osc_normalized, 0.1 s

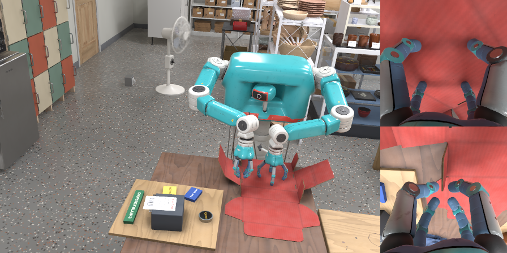R 582 -100 97, 17 0 -99, 68 73 12, 23, tips 0 -19 123, 18 0 123, 0 18 123, -19 0 123. L 451 38 15, 1 0 -100, -100 0 -1, 91, tips 0 52 123, 50 0 123, 0 -52 124, -53 0 123. Base. Camera 1880 -166 940, -89 -11 -45, -14 99 4

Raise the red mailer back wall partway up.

[0.004, 0.002, -0.002, -0.001, -0.004, -0.006, 0.62, 0.000, 0.000, 0.000, 0.000, 0.000, 0.000, 0.000, 0.000, 0.000, 0.000, 0.000, 0.000, 0.000, 0.000, 0.000, 0.000, 0.000, 0.000, -0.44, 0.000, 0.000, 0.000, 0.007, 0.000, -0.003, 0.000, 0.000, 0.000, 0.000, 0.000, 0.000, 0.000, 0.000, 0.000]
